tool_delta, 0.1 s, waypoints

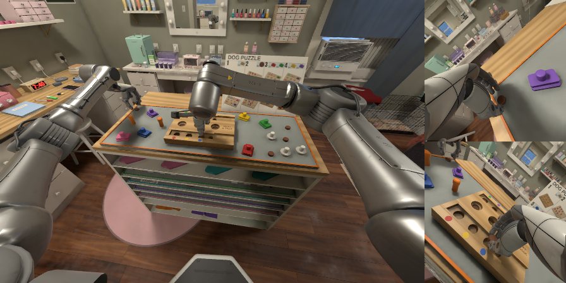R -47 389 459, -1 100 4, -8 -4 100, 13, tips 16 37 134, 26 67 135, 6 67 135, -11 46 60. L -439 416 718, 1 100 4, -31 4 -95, 34, tips 14 -25 134, 25 -75 135, 7 -76 135, -11 -43 71. Camera 1323, 0 70 71, 100 0 0

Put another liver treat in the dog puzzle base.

R498500500501500499487t498518494i498491497m499493496r500499501 L501501500500500500501t500500500i500500500m500500500r500500499
